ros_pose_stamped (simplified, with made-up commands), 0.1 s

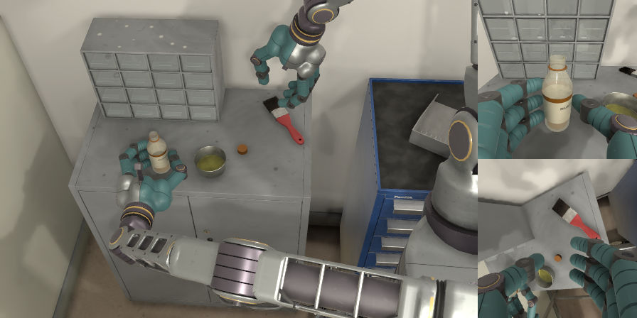R 481 -580 227, 29 -17 -94, -89 31 -33, 50, tips 0 -41 232, 37 38 234, 0 38 234, -37 38 234. L 826 -416 67, 3 -98 -22, -100 -3 0, 55, tips 0 42 232, 37 -39 234, 0 -41 235, -37 -39 234. Camera 414 536 1317, 11 -61 -79, -99 -11 -5
right_pose: {position: {x: 0.4812, y: -0.5802, z: 0.2272}, orientation: {x: -0.569, y: 0.805, z: -0.155, w: 0.071}}
right_gripper: {position: 0.0504}
right_thumb: {thumb_x: 0.0000, thumb_y: -0.0409, thumb_z: 0.2316}
right_index: {index_x: 0.0368, index_y: 0.0377, index_z: 0.2343}
right_middle: {middle_x: 0.0000, middle_y: 0.0378, middle_z: 0.2341}
right_ring: {ring_x: -0.0368, ring_y: 0.0377, ring_z: 0.2343}
left_pose: {position: {x: 0.8256, y: -0.4162, z: 0.0666}, orientation: {x: 0.560, y: -0.543, z: 0.449, w: 0.436}}
left_gripper: {position: 0.0548}
left_thumb: {thumb_x: 0.0000, thumb_y: 0.0425, thumb_z: 0.2321}
left_index: {index_x: 0.0368, index_y: -0.0387, index_z: 0.2344}
left_middle: {middle_x: 0.0000, middle_y: -0.0406, middle_z: 0.2347}
left_ring: {ring_x: -0.0368, ring_y: -0.0393, ring_z: 0.2342}

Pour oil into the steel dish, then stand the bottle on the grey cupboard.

right_pose: {position: {x: 0.4813, y: -0.5802, z: 0.2273}, orientation: {x: -0.569, y: 0.805, z: -0.155, w: 0.071}}
right_gripper: {position: 0.0501}
right_thumb: {thumb_x: 0.0000, thumb_y: -0.0409, thumb_z: 0.2317}
right_index: {index_x: 0.0369, index_y: 0.0378, index_z: 0.2342}
right_middle: {middle_x: 0.0000, middle_y: 0.0378, middle_z: 0.2340}
right_ring: {ring_x: -0.0369, ring_y: 0.0378, ring_z: 0.2342}
left_pose: {position: {x: 0.8255, y: -0.4163, z: 0.0653}, orientation: {x: 0.561, y: -0.542, z: 0.449, w: 0.436}}
left_gripper: {position: 0.0638}
left_thumb: {thumb_x: 0.0000, thumb_y: 0.0495, thumb_z: 0.2321}
left_index: {index_x: 0.0369, index_y: -0.0457, index_z: 0.2344}
left_middle: {middle_x: 0.0000, middle_y: -0.0466, middle_z: 0.2347}
left_ring: {ring_x: -0.0369, ring_y: -0.0453, ring_z: 0.2342}
